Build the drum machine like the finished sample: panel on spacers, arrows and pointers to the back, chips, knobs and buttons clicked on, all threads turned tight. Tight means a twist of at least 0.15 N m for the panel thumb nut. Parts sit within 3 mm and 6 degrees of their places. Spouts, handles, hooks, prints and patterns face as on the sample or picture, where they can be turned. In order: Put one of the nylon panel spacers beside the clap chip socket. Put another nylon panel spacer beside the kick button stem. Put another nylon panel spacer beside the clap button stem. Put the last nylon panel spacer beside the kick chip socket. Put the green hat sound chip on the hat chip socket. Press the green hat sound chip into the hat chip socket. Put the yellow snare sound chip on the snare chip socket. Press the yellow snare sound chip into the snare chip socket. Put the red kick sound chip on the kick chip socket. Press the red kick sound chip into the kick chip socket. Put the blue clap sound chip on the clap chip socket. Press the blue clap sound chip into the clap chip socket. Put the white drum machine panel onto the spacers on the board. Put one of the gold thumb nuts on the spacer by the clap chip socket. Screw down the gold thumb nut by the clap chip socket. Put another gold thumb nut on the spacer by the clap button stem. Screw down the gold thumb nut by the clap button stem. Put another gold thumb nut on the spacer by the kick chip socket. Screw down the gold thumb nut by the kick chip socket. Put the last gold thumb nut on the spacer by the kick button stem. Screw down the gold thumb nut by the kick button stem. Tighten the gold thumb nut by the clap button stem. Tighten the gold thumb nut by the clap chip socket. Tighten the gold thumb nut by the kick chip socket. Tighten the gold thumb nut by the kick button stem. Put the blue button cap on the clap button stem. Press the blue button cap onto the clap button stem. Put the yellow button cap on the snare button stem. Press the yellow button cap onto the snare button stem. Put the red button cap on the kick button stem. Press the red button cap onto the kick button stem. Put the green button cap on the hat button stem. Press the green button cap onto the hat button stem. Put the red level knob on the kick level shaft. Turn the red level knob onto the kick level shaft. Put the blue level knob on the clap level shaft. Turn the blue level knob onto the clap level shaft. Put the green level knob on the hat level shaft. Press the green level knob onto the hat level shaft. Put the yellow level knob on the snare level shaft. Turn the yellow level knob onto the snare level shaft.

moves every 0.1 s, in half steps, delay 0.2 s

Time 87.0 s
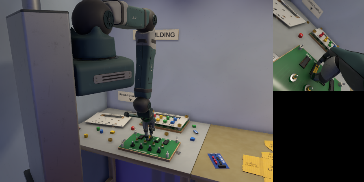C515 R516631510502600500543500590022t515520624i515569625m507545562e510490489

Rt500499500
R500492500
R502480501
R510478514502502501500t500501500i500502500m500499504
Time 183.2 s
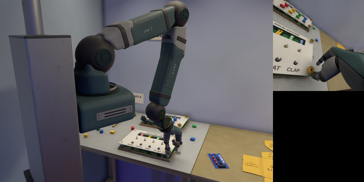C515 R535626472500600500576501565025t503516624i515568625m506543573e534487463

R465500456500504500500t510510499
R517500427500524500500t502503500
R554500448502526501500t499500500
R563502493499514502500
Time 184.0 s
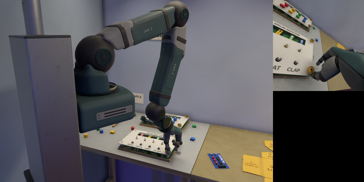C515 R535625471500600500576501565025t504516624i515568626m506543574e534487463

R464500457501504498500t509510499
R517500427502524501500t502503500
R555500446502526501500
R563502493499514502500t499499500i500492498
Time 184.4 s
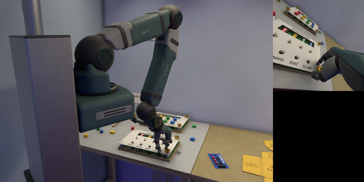C515 R531625465501600500579499561017t517527624i516575627m506543574e535490463

R538500544500494500500i500496499
R484500572500478500500i500499500
R446500552500476500500
R435498506501486498500t514507501
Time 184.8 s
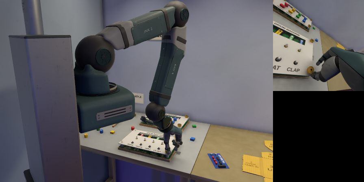C515 R537626470500600500578500563021t503520624i515567625m506543574e534487463

R464500457500504500500t509510500
R516502426500524500500t502503500
R554500448502526501500t499501500
R563500493499514502500t498499500
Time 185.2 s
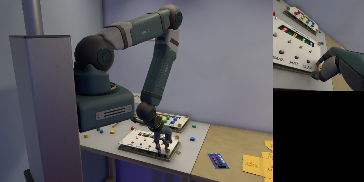C515 R533626463500600500581500559017t517527625i515573627m506543574e535490463

R538500544500494500500
R484500572498478499500
R447500551500476500500
R433498504501486498500t515507501
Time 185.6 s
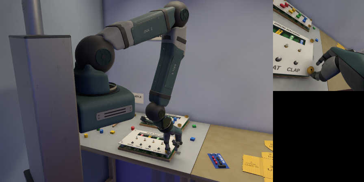C515 R537626470500600500578500563021t502520624i515568626m506543574e534487463

R463500459500504500500t511511499
R517502427500524500500t503503500
R555500446502528501500t499500500
R563500493
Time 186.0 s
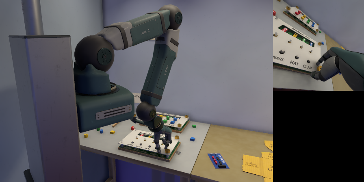C515 R533626463500600500581500559017t517527625i515573627m506544574e535490463

R538500544498494499500
R484500572498476499500
R446500552500476500500
R433498504503486500500t514507500
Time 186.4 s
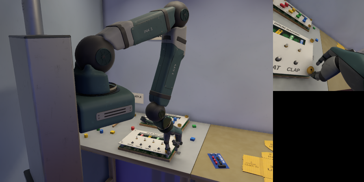C515 R537626470500600499578500563021t503520624i515568626m506544574e534487463

R464500457500504500500t510510499
R517502427500524500500t502503500
R555500446502526501500
R563500493499514502500t498499500
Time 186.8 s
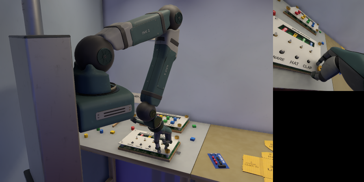C515 R533626463500600500580500559017t517527624i515573627m506544574e535490463

R538500544500496500500
R484500572500478500500
R446500552500474500500
R433498504t514507501
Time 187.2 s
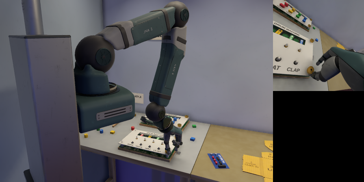C515 R537626470500600500578501563021t502520624i515568626m506544574e534487463

R462500456500504500500t511511500
R517502427500524500500t503503500
R557500447502526501500t499501500
R563500493499514502500t498499500
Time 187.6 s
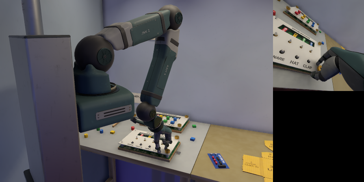C515 R531626465501600500579499562017t518527625i516575627m506544574e535490463

R538500544500494500500
R484500572500478500500
R447500551500476500500
R436500504501486498500t514507500
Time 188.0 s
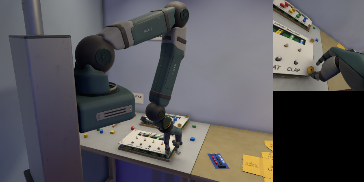C515 R537626470499600499578501563021t502519624i515568626m506544574e534487463

R464500457501504498500t509510499
R516500426502524501500t502503500
R554500448502526501500t499500500
R562502495499514502500
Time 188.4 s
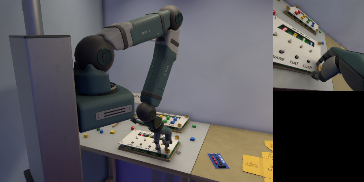C515 R532626465501600500579499561017t517527624i516575627m506544574e535491463

R538500544500494500500
R486498571498478499500
R447498551500476500500
R433500504501486498500t514507501
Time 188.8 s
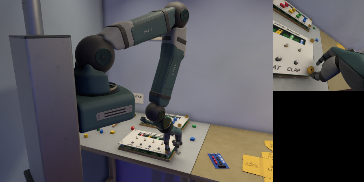C515 R536626471500600499576501565025t503516624i515568626m506544574e534488463

R461502458500504500500t511511499
R517500427500524500500t503504500
R557498447502526501500t499501500
R563502493499514502500
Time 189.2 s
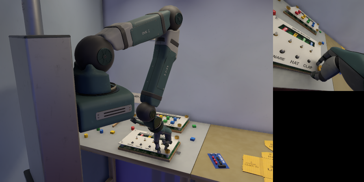C515 R531626465501600500579499562017t518527624i516574627m506544574e535491463

R538500544500496500500t498499500
R484498572500478500500
R446498552500474500500t501500500
R434500503t515506501
